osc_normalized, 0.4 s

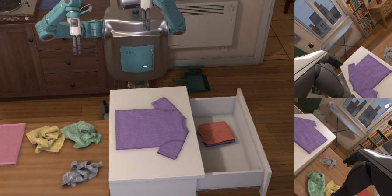R 424 -289 503, 0 0 -100, 100 0 0, 96, tips 15 -12 123, 21 106 124, 4 106 125. L 496 44 666, 1 0 -100, -100 0 -1, 96, tips 15 12 123, 21 -106 124, 4 -106 125. Base. Camera 2139 -9 1600, -76 2 -65, 5 100 -2

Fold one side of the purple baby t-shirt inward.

[0.000, 0.000, 0.000, 0.000, 0.000, 0.000, -1.00, 0.000, 0.000, 0.000, 0.000, 0.000, 0.000, 0.000, 0.000, 0.000, 0.000, 0.000, 0.000, 0.000, 0.000, 0.000, -1.00, 0.000, 0.000, 0.000, 0.000, 0.000, 0.000, 0.000, 0.000, 0.000, 0.124, 0.013, 0.000]
